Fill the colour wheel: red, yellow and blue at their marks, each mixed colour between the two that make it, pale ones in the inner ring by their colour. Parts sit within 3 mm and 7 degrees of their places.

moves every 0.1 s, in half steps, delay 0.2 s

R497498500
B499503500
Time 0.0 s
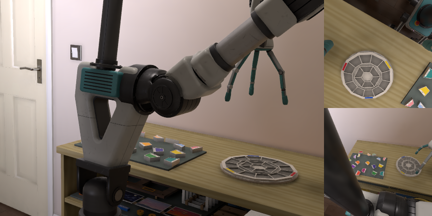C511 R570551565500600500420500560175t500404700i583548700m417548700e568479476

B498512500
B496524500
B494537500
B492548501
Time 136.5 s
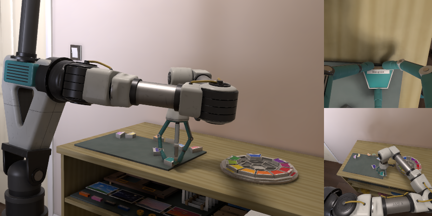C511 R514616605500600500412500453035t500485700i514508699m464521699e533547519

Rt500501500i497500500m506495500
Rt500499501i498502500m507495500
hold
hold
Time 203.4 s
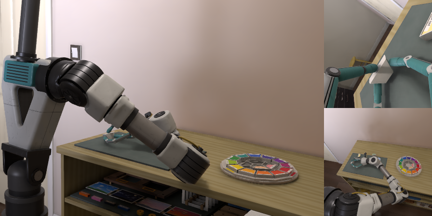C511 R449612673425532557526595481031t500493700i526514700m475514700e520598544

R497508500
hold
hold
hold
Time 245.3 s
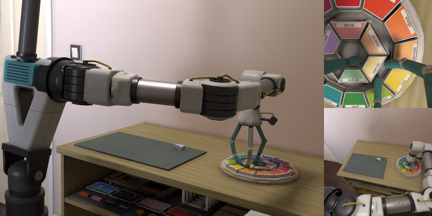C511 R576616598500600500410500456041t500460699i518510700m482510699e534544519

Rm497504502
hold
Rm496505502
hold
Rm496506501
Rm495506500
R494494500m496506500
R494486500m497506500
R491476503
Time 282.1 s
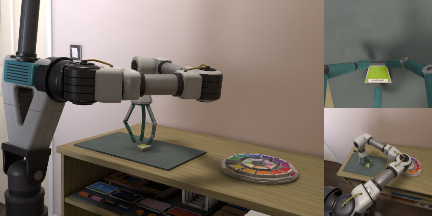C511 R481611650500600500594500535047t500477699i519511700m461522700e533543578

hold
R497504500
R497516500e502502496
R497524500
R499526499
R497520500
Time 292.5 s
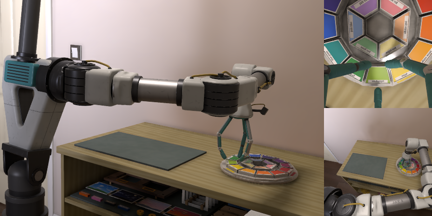C511 R569609605500600500445500416045t500479699i519510699m461522700e535542522

R561388494e508462543
R551408496
R535432497
R517458498
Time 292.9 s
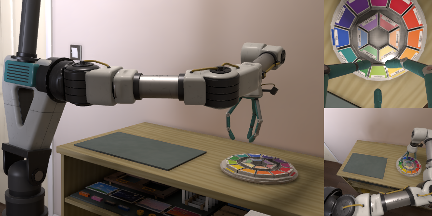C511 R577591605500600500445500416047t500478700i519511699m459523700e535537527

hold
hold
R499496499
hold
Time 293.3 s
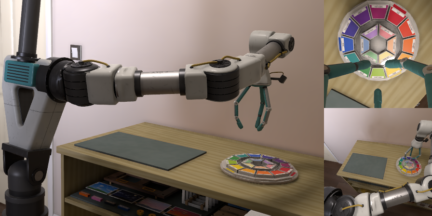C511 R582582604500600500445500416047t500478700i519511699m459523700e536533531

hold
hold
hold
hold
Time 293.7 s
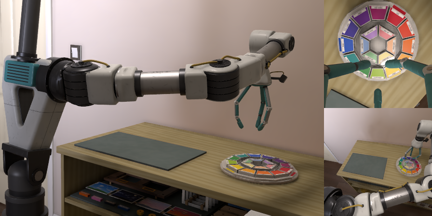C511 R583582604500600500445500416047t500478700i519511699m459523700e536533531

hold
hold
hold
hold
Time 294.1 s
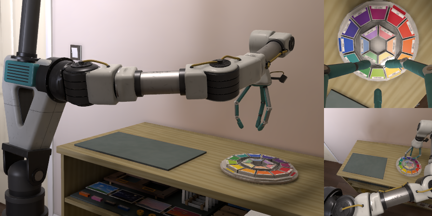C511 R583582604500600500445500416047t500478700i519511699m459523700e536533531

done
